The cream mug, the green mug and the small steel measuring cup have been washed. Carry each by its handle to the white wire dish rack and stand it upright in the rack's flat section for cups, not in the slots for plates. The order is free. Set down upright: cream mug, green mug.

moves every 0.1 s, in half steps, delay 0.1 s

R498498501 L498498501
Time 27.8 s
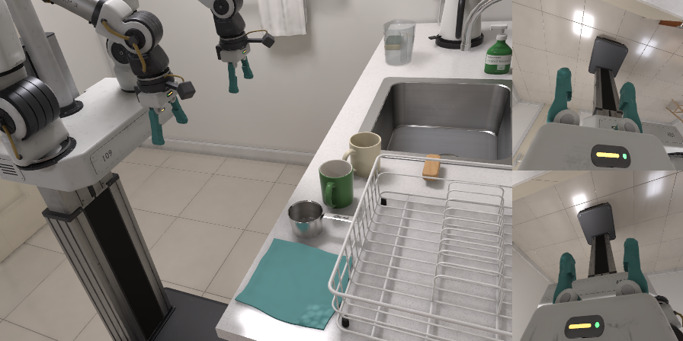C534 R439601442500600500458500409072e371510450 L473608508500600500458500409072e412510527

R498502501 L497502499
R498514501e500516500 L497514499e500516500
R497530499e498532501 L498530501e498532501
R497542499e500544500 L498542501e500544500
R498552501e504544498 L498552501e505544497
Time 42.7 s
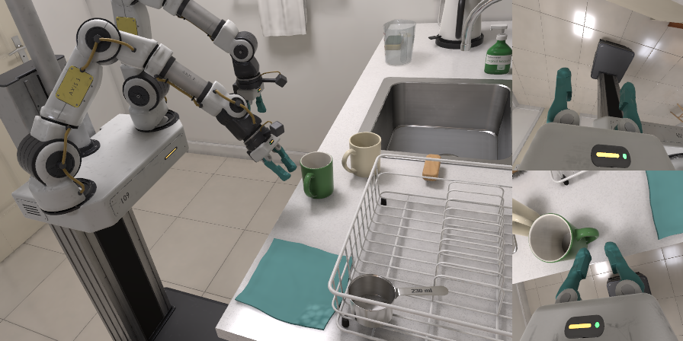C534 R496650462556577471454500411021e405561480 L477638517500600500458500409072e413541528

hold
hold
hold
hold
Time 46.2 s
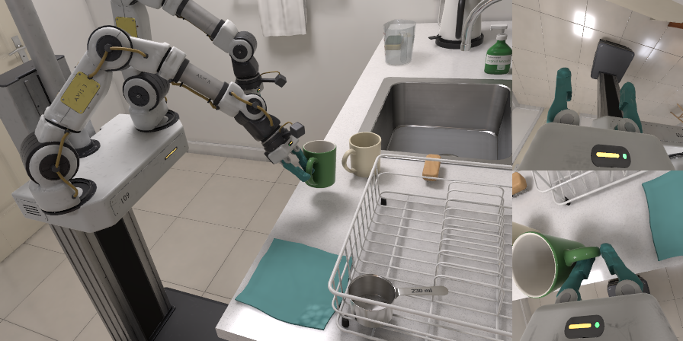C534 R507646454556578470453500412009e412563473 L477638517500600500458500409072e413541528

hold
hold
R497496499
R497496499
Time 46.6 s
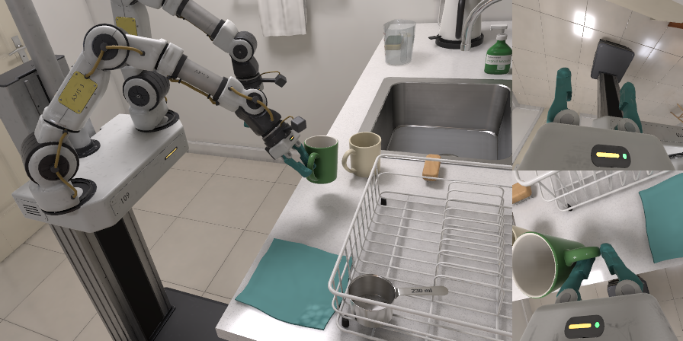C534 R507643453556578470453500412009e412561470 L477638517500600500458500409072e413541528

R503484492
R509460478
R519438460
R529424444
R536422432
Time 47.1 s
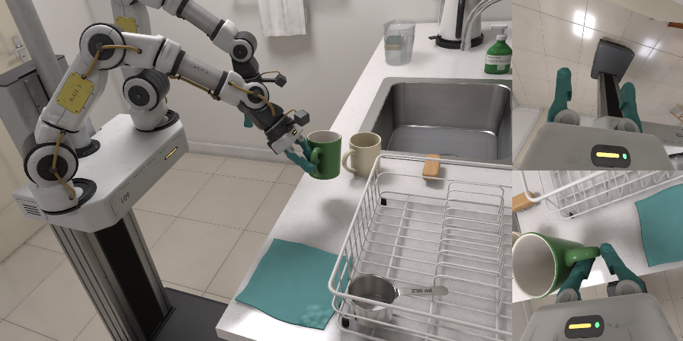C534 R510637449555578470453500412009e411559466 L477638517500600500458500409072e413541528

R539428424
R542440416501498497500
R546450410
R546462405501496497500
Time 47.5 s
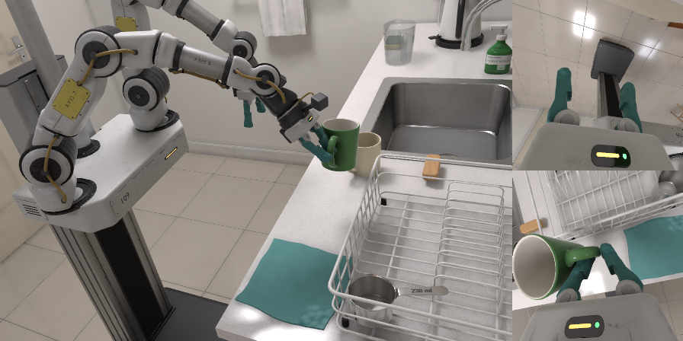C534 R518623434555578471454500411009e414559455 L477638517500600500458500409072e413541528

R547472403501496497500
R546486401501496497500
R546504401501496497500
R538528407501496497500
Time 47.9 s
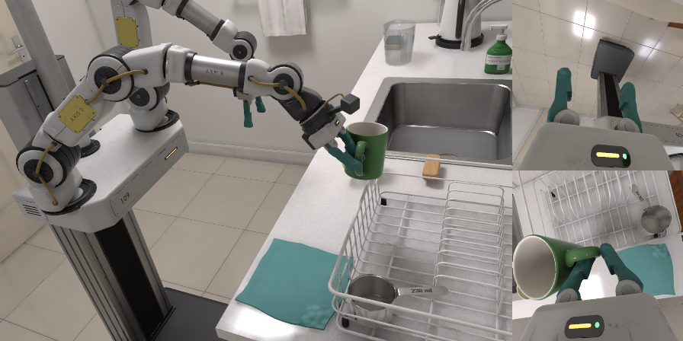C534 R529617414556578472456500410009e423568443 L477638517500600500458500409072e413541528

R530556417501496497500
R519576433
R511590448
R504588467
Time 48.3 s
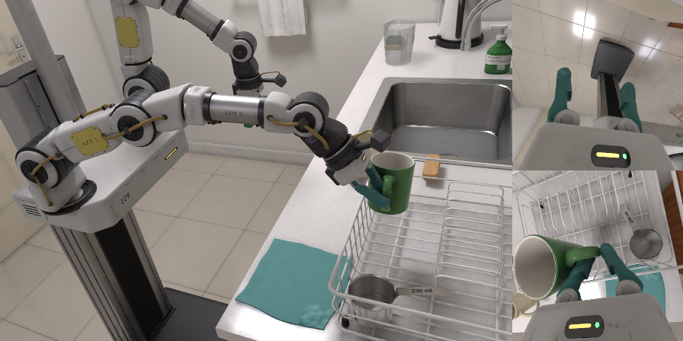C534 R536628396557578474458500409009e430588431 L477638517500600500458500409072e413541528

R500580482
R498564492
R496552497
R496540500
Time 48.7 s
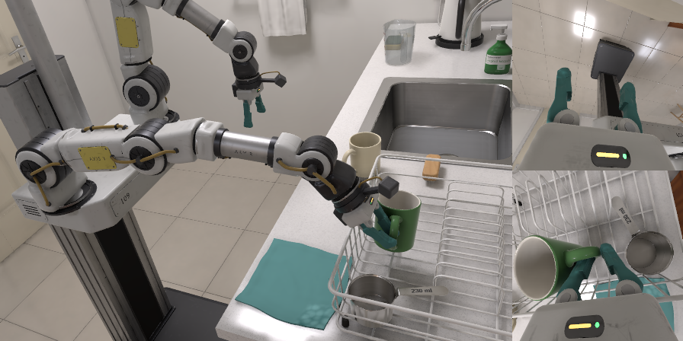C534 R537644390557578474458500409009e432600428 L477638517500600500458500409072e413541528

R494530501
R494522501
R496516502
R496514502498498501512
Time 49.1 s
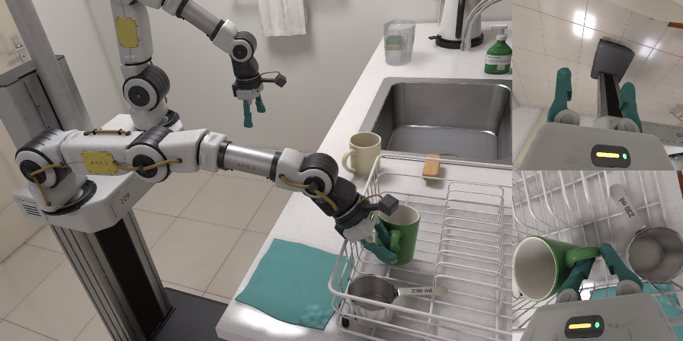C534 R537651390558577474458501409009e432603428 L476638517500600500458500409072e413541528

R496508502
hold
hold
hold
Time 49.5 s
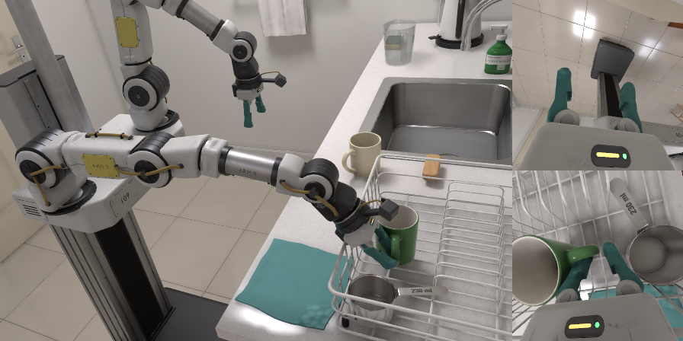C534 R537654390558578474459500409021e432606427 L477638517500600500458500409072e413541528

hold
hold
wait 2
R487486506 L520502491496504495460
R475472512502502499500 L543506478491510491460
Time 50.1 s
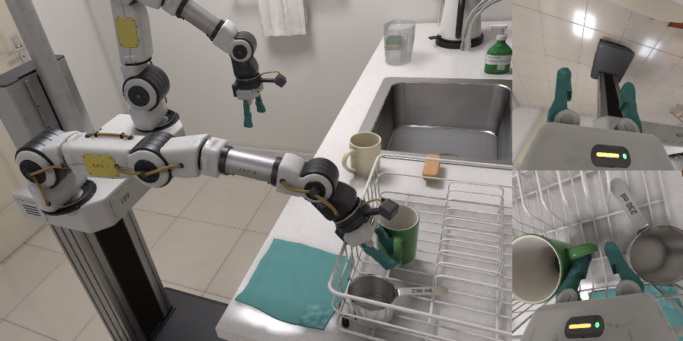C534 R537653390557578474459500409021e432606428 L477638517500600500458500409072e413541528

R460454514 L561508469487516486460
R450442515501500502529 L570506465484520481500
R438430509 L573502463480522476500
R429424500 L571500464479524474461
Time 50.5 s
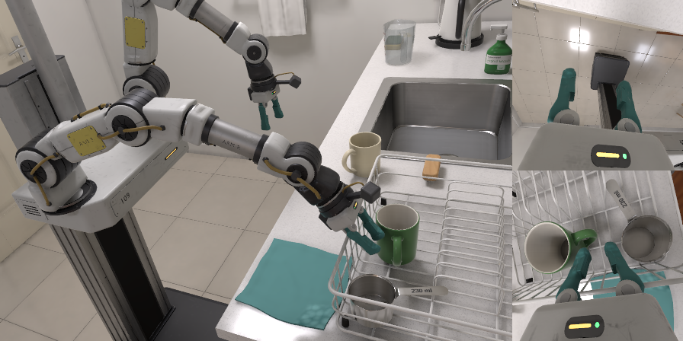C534 R529644393558577474458501409021e429584430 L490640510509599490448496415048e421542526

R424422494 L570500465479524474500
R426426493 L567500464479524474500
R438440494 L567502464479524474500
R452454496 L565506465479524474500
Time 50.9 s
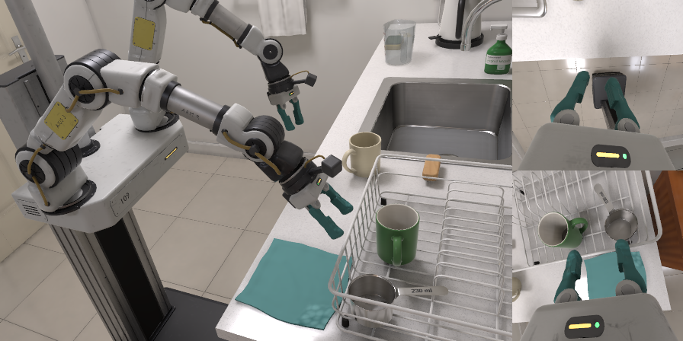C534 R514628392558577474458501409050e416564432 L505641503522594473433495426021e429545526

R471472498 L566512462480524476500
L564518458480524476500
L560524458481520478500
L552528460483518479500
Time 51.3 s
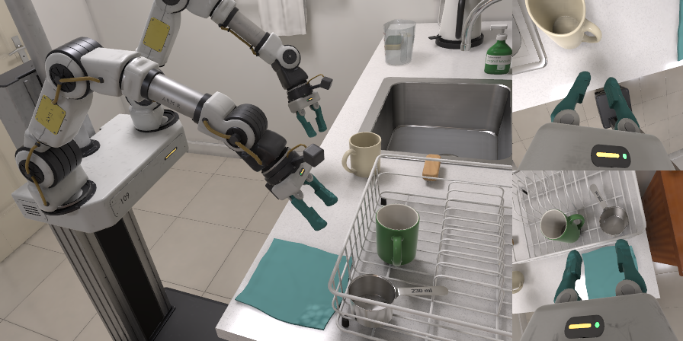C534 R510624392557578474458500409050e410558432 L519644494530585457421497439021e441550529

L535528466486514484500
L521524475490510489500
L510514484
hold
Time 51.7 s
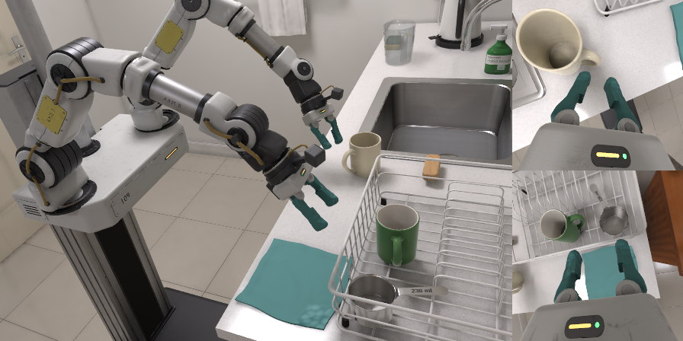C534 R510624392557578474458500409050e410558432 L526650488533578447415499447021e451558534

L497498499499500498500
hold
hold
L504512489
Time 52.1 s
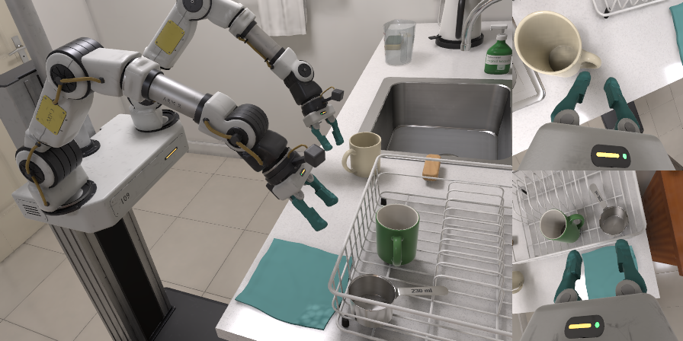C534 R510624392557578474458500409050e410558432 L526650488533578447415500447021e452559535

L508526481
L511532477
L511530477499500498500
L508524481
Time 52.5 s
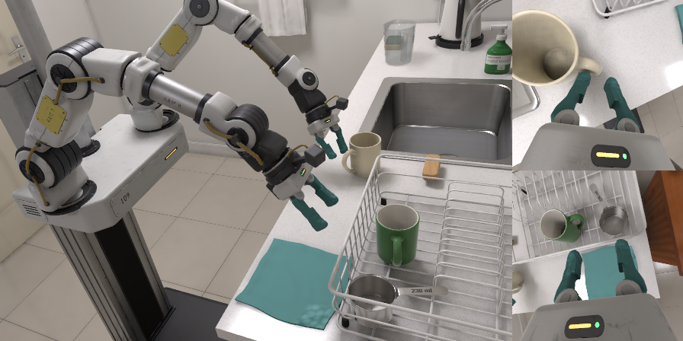C534 R510624391557578474458500409050e410558432 L528656484533578447415500447021e455563534

L506518484
L504514489
L503510492
L500504496
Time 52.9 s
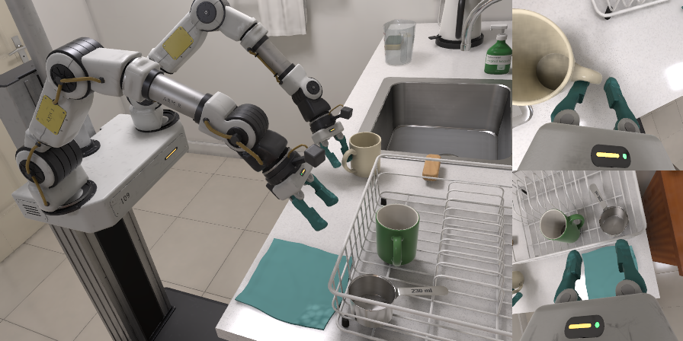C534 R510624392557578474458500409050e410558432 L530660481534578447415500447021e459567533

hold
L498498501
L498498501500500500479
hold
hold
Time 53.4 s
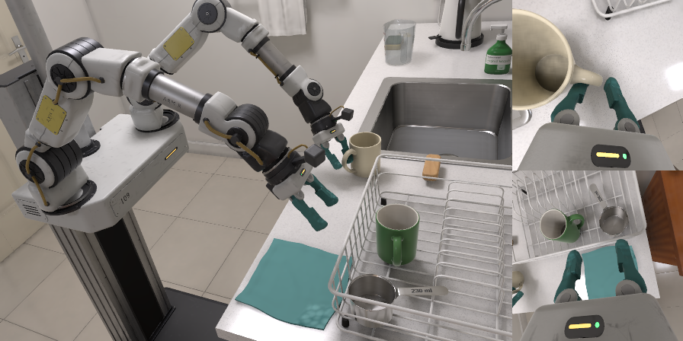C534 R510624392557578474458500409050e410558432 L530661481534578447415500447021e459568533

L497498499
hold
hold
hold
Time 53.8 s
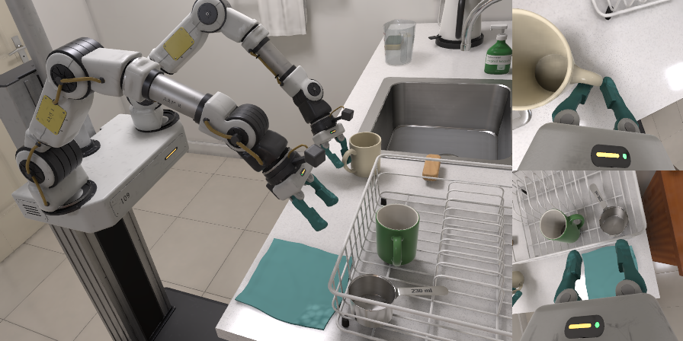C534 R510624392557578474458500409050e410558432 L530661481534578447415500447009e459568532

hold
L499480498
L500460496
L506438488e478472468
L512424483
L512422479501496497500
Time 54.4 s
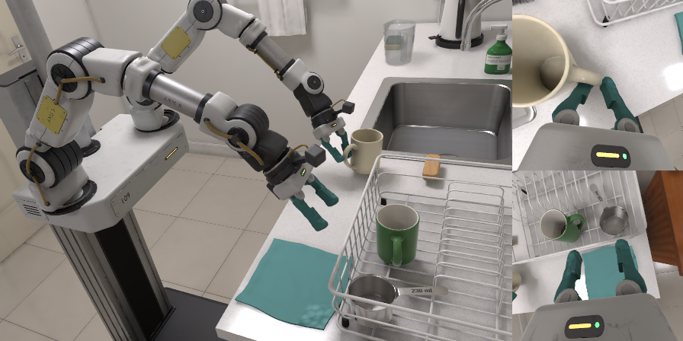C534 R510624392557578474458500409050e410558432 L531654480533578446415499447009e457564530

L511436481501492497500
L506464488
L503484496
hold
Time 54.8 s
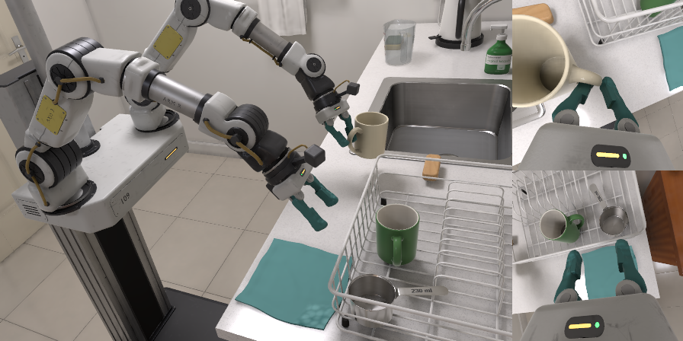C534 R510624391557578474458500409050e410558432 L534642476535578448417500444009e452559524

L498498501500500500500
hold
hold
L503472492501496497500
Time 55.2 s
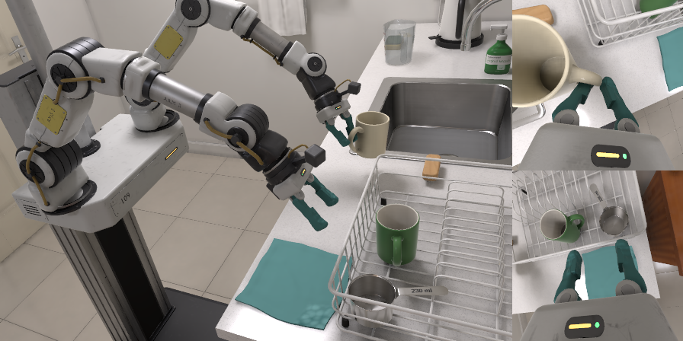C534 R510624392557578474458500409050e410558432 L534642476535578448417499444009e452560524

L510448480503490496500
L517428461503486496500
L519420447501482497500
L518424434499480498500
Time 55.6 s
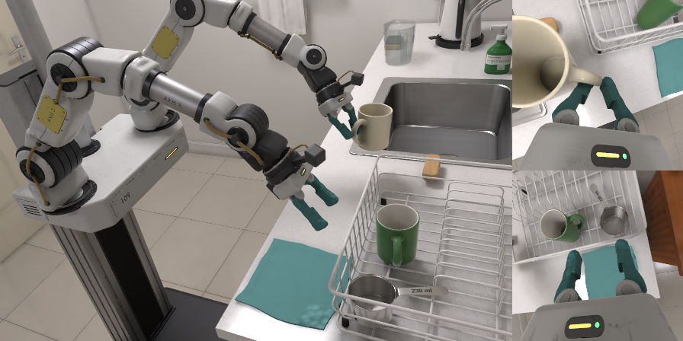C534 R510624392557578474458500409050e410558432 L536634472538578451421500439009e449558520

L515432424499480498500
L510448413501478497500
L507462406501478497500
L508476401500478496500
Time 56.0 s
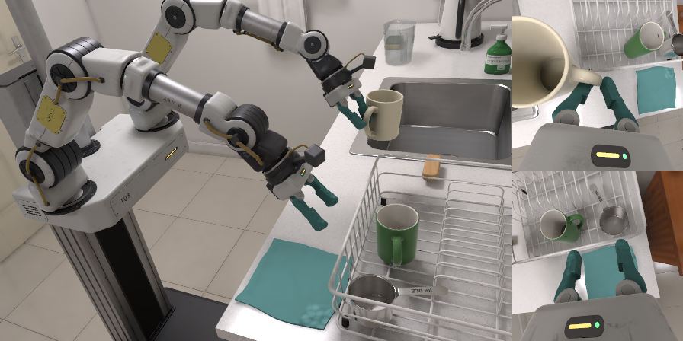C534 R510624391557578474458500409050e410558432 L540620457545578457431500428009e446558508

L513488401500478496500
L516506404499478498500
L517526410499478498500
L513556434501480497500
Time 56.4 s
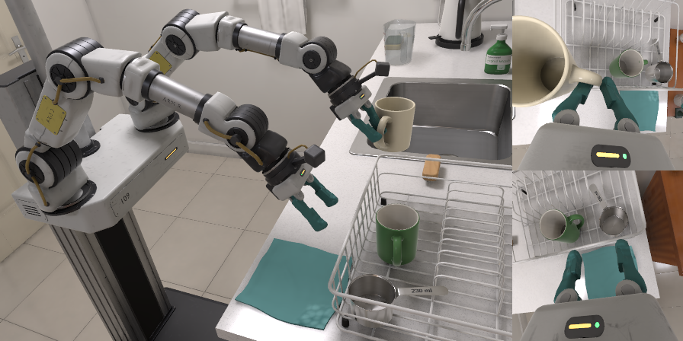C534 R510624391557578474458500409050e410557432 L543618436551578465443500418009e448570493

L509580458498482496500
L507590481498484496500
R497496504 L504588498499488498500
L501578506502492499500
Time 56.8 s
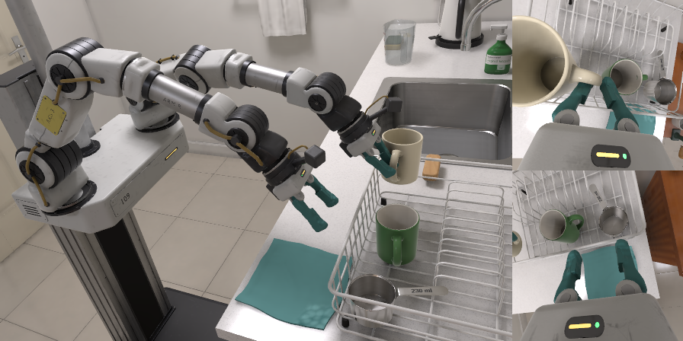C534 R510624391557578474458500409050e410557432 L546632425557577472455500411009e452587485

L500564509
L498550510502498499500
L497538508
L496528506
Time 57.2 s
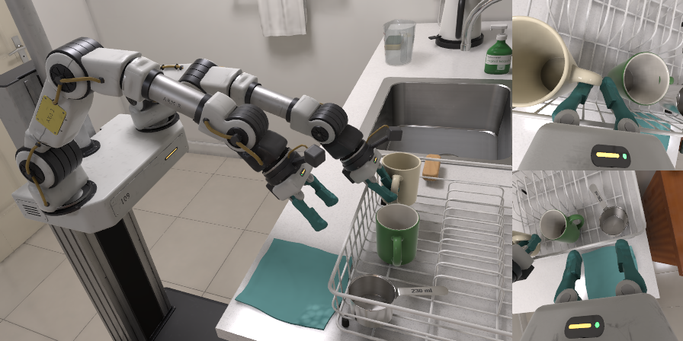C534 R510624391557578474458500409050e410557432 L547647425558577474458501409009e452593483

L496522506
L496516506
L497512504500500500512
hold
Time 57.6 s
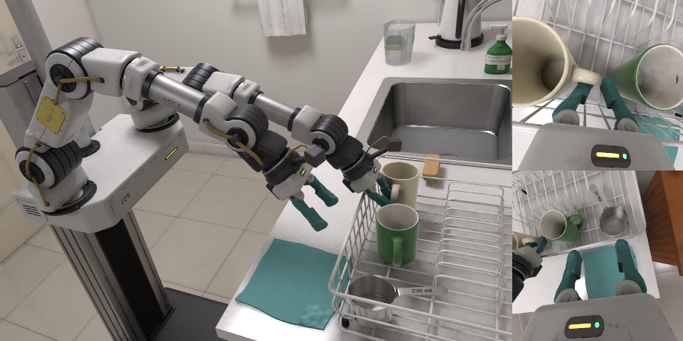C534 R510624391557578474458500409050e410557432 L547652426558577474458501409009e453595483

hold
hold
L497500504
hold
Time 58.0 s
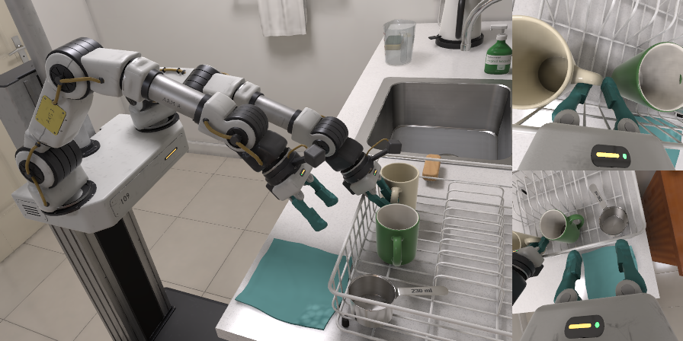C534 R510624391557578474458500409050e410557432 L547653425558578474458501409019e453596483

hold
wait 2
L495498504
L496498506
L496496506
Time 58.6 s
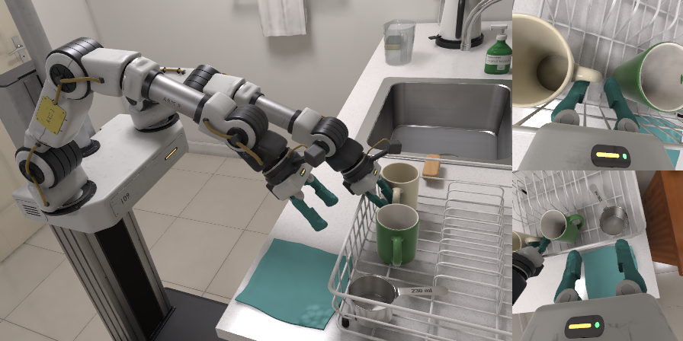C534 R510624391557578474458500409050e410557432 L547653426558578474458501409021e453596483

hold
hold
hold
L487484506
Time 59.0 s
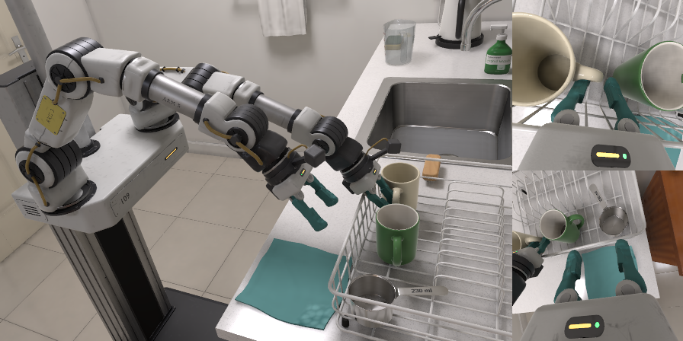C534 R510624391557578474458500409050e410557432 L547653426558578474458501409021e453595483

L476470511498500501500
L465452514
L458438520500500500529
L449426522
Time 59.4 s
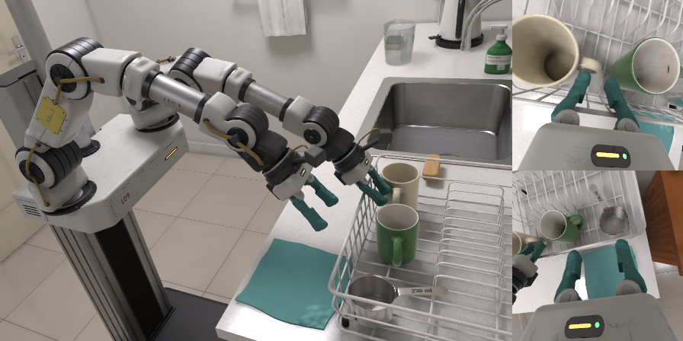C534 R510624391557578474458500409050e410557432 L542646428557577473458500409021e449586483

L444420526
L439422531
L439430531
L448442527e452452516
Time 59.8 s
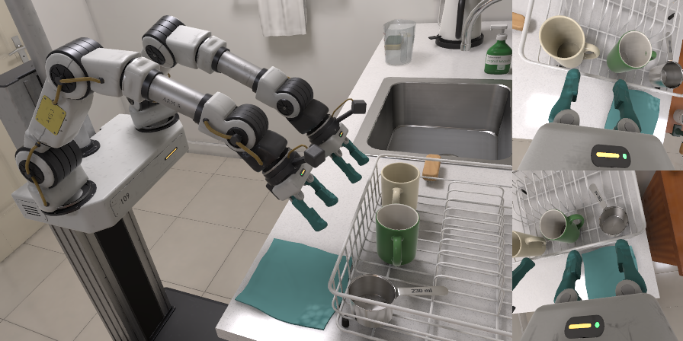C534 R510624391557578474458500409050e410558432 L530631433558577473458500409050e438567486

L463458520e466470512
L478476510
hold
hold
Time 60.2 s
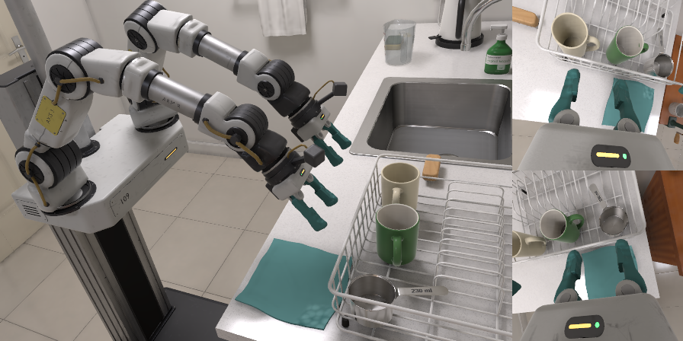C534 R509624391557578474458500409050e410558432 L524624436558577473458500409050e430559490

hold
hold
hold
hold
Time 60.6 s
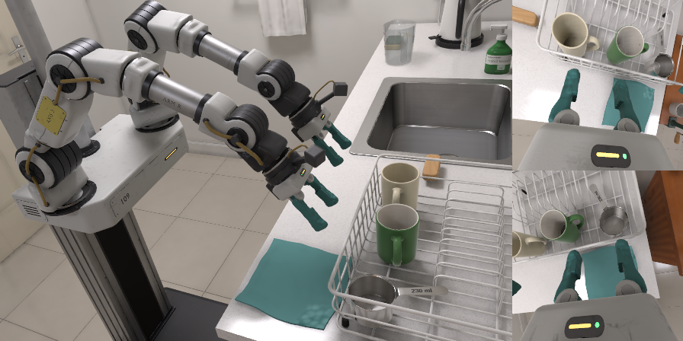C534 R510624391557578474458500409050e410558432 L524624436557577474458500409050e430559490

hold
hold
hold
hold
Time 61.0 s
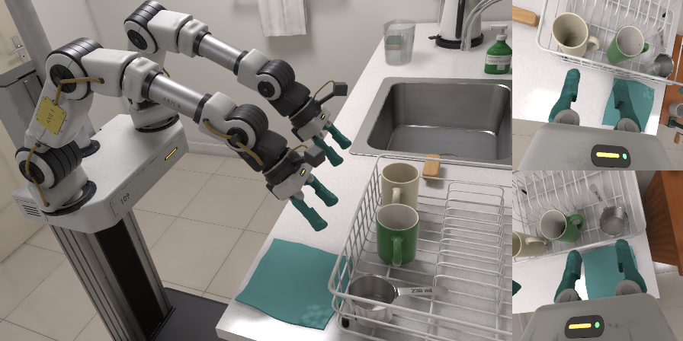C534 R510624391557578474458500409050e410558432 L524624436557578474458500409050e430559490

hold
hold
hold
hold
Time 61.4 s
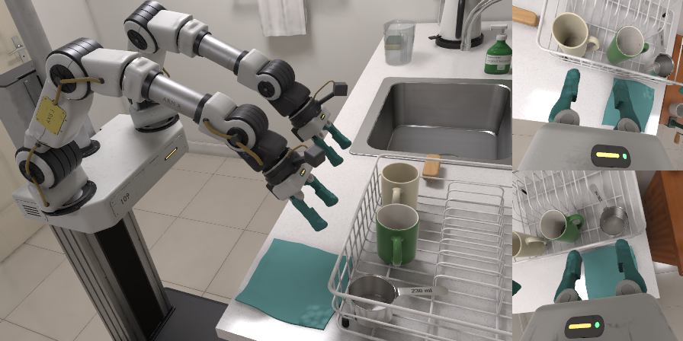C534 R510624391557578474458500409050e410558432 L524624436557578474458500409050e430559490

done
